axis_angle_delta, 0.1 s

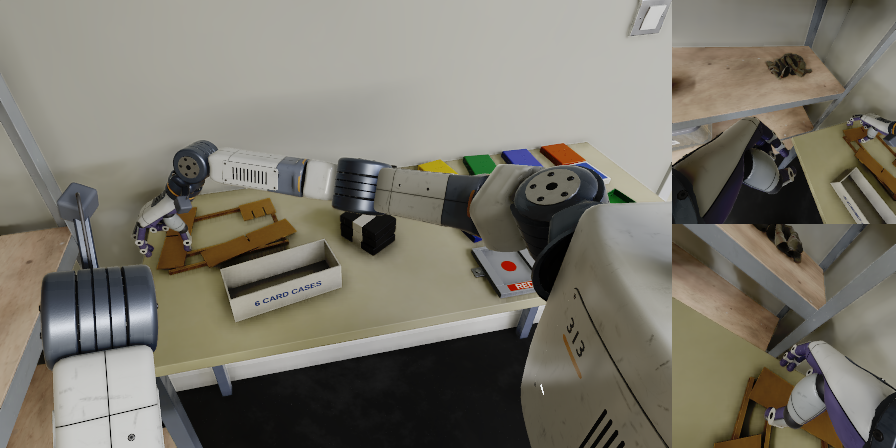R 704 -530 41, 1 0 -100, 100 9 1, 65, tips 15 7 124, 24 87 125, 7 87 125, -10 40 66, -21 39 60. L 589 -157 256, -14 -66 -74, -96 -11 27, 7, tips 15 -31 124, 15 -62 125, 6 -44 74, -10 -40 66, -21 -39 60. Base. Camera 335 188 671, 1 -78 -63, -100 2 -3

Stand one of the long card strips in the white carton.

right position: -0.1 0.1 -1.3; gripper: 6.5; thumb: 0.0 0.0 0.0; index: 0.0 0.0 0.0; middle: 0.0 0.0 0.0; ring: 0.0 0.0 0.0; little: 0.0 -0.1 0.0
left position: 0.0 0.0 0.0; gripper: 0.7; thumb: 0.0 0.0 0.0; index: 0.0 -0.1 0.0; middle: 0.0 0.0 0.0; ring: 0.0 0.0 0.0; little: 0.0 0.0 0.0
